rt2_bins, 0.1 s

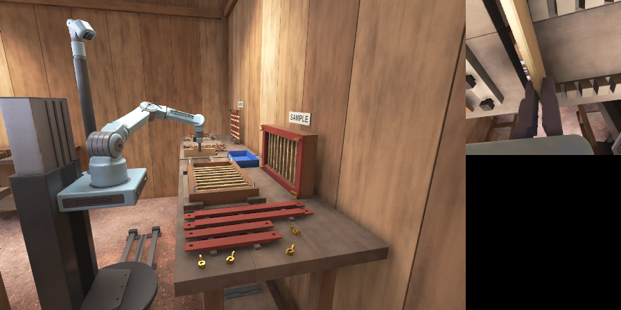R 497 456 72, 0 0 -100, 1 -100 0, 6. Base. Camera 405 -1053 391, 20 95 -23, 98 -21 0

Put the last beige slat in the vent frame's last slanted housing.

0 128 126 143 129 128 128 255 128 128 128
